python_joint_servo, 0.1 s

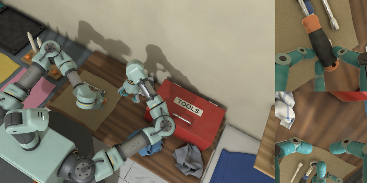R joints 92 33 -74 96 144 -136 -64, 510 -164 128, 0 0 -100, -100 1 0, 34, tips 0 -25 132, 21 12 132, -22 13 132. L joints 100 5 -98 124 -148 116 86, 421 -22 63, 47 6 -88, 87 10 48, 27, tips 0 31 147, 18 -10 145, -9 -9 145. Torso joints 240. Base. Camera -85 -412 1232, 49 18 -85, 49 -87 10
right.servo_j([1.608, 0.571, -1.290, 1.683, 2.520, -2.373, -1.118])
right.gripper.move(0.034)
right.move_thumb(0.000, -0.025, 0.132)
right.move_index(0.021, 0.012, 0.132)
right.move_middle(-0.022, 0.013, 0.132)
left.servo_j([1.753, 0.096, -1.716, 2.161, -2.581, 2.029, 1.505])
left.gripper.move(0.027)
left.move_thumb(0.000, 0.031, 0.147)
left.move_index(0.018, -0.010, 0.145)
left.move_middle(-0.009, -0.009, 0.145)
torso.move(0.240)
base.move(0.000, 0.000, 0.000)

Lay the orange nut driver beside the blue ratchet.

right.gripper.move(0.035)
left.servo_j([1.736, 0.078, -1.735, 2.181, -2.604, 2.040, 1.540])
left.gripper.move(0.012)
left.move_thumb(0.000, 0.011, 0.140)
left.move_index(0.016, 0.002, 0.141)
left.move_middle(-0.001, 0.010, 0.136)
